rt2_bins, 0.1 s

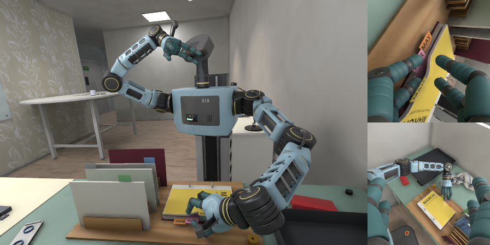R 257 2 523, 42 76 -49, 89 -44 9, 112, tips 19 -66 131, 19 66 131, -19 66 131, -19 -66 131. L 505 127 56, -33 -75 -57, -23 -53 82, 16, tips 18 16 131, 19 -16 131, -19 -18 131, -19 16 131. Base. Camera 896 298 438, -87 -43 -24, -43 90 -6

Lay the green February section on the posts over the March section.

0 128 128 128 128 128 128 0 128 128 128 128 128 128 128 128 128 128 128 128 130 127 143 128 124 127 227 128 126 128 128 132 127 128 131 127 128 124 127 128 128 128
